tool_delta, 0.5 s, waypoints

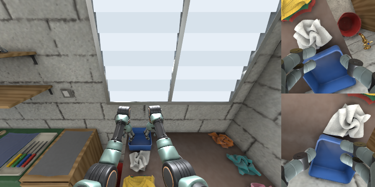R 82 612 471, -2 100 0, -94 -2 -34, 38, tips 0 -28 145, 12 27 146, -12 27 146. L -99 611 454, 1 100 -3, -86 3 50, 37, tips 0 28 145, 12 -27 147, -12 -27 146. Base. Head 0 28. Camera 891, 0 47 88, 100 0 0

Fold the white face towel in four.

R501498621500500500501t500500500i500501500m500501500 L498503621500500500499t500500500i500500500m500500500 E500501
